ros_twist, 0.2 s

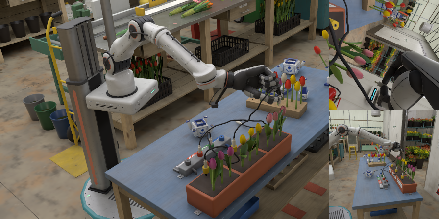R 937 -232 303, 93 -25 -28, 26 97 0, 0, tips 23 54 155, 26 78 157, 9 64 89, -14 61 79, -31 59 72. Base. Camera 1178 -1551 997, -43 77 -47, 89 44 -11

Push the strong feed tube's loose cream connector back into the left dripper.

twist: {linear: {x: -0.109, y: 0.195, z: -0.020}, angular: {x: -0.07, y: -0.29, z: 0.43}}
gripper: {position: 0.000}
thumb: {thumb_x: 0.000, thumb_y: 0.000, thumb_z: 0.000}
index: {index_x: 0.000, index_y: 0.000, index_z: 0.000}
middle: {middle_x: 0.000, middle_y: 0.000, middle_z: 0.000}
ring: {ring_x: 0.000, ring_y: 0.000, ring_z: 0.000}
little: {little_x: 0.000, little_y: 0.000, little_z: 0.000}
cmd_vel: {linear: {x: 0.000, y: 0.000}, angular: {z: 0.00}}
